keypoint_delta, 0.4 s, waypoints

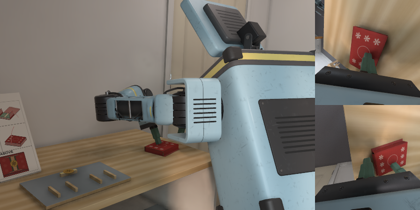R 119 410 1377, -18 95 -25, -53 -31 -79, 0. L 20 415 1332, 36 91 -23, -76 42 50, 0. Base. Camera 450, 1 18 98, 100 -4 0

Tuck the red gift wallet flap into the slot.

R473534534473482459471469456 L499512500497502502504498498 B500500500
